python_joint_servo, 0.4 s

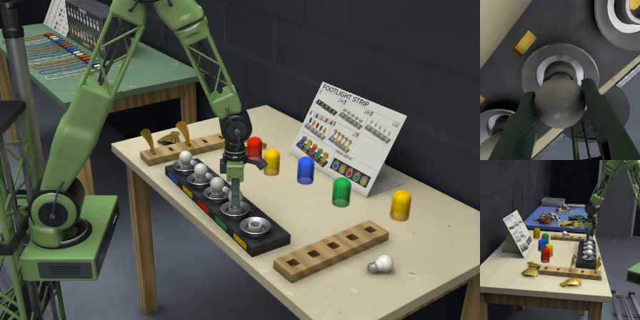R joints -6 21 136 0 22 7, 571 56 83, 0 0 -100, -2 -100 0, 43. Torso joints 547. Base. Camera 581 -1455 959, 0 90 -44, 100 0 0
arm.servo_j([-0.107, 0.373, 2.376, 0.007, 0.391, 0.121])
arm.gripper.move(0.043)
torso.move(0.547)
base.move(0.000, 0.000, 0.000)

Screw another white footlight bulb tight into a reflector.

arm.servo_j([-0.108, 0.371, 2.379, 0.005, 0.389, 0.770])
arm.gripper.move(0.040)
